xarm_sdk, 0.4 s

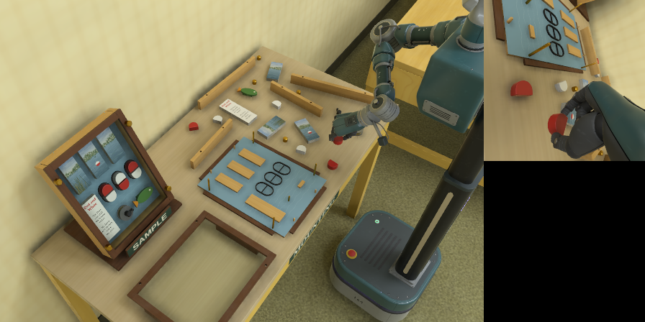R 311 112 75, 27 -23 -93, 67 75 0, 17, tips 15 24 124, 15 70 125, 6 43 64, -10 41 57, -21 41 52. Base. Camera -159 1197 1326, 41 -48 -77, -76 -65 0
arm.set_servo_cartesian([311.5, 111.5, 75.0, 179.7, 20.8, 138.1])
arm.set_gripper_position(151)
arm.move_thumb(15.2, 24.4, 124.2)
arm.move_index(14.8, 69.5, 125.5)
arm.move_middle(6.3, 43.4, 63.7)
arm.move_ring(-10.1, 40.5, 57.5)
arm.move_little(-21.4, 40.8, 51.9)
base.move(0.0, 0.0, 0.0)

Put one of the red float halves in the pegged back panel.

arm.set_servo_cartesian([347.1, 225.4, 76.7, 179.4, 21.4, 160.3])
arm.set_gripper_position(19)
arm.move_thumb(16.9, 41.6, 120.1)
arm.move_index(17.1, 52.5, 121.2)
arm.move_middle(6.3, 45.2, 62.2)
arm.move_ring(-10.0, 43.1, 55.8)
arm.move_little(-21.0, 40.8, 51.6)
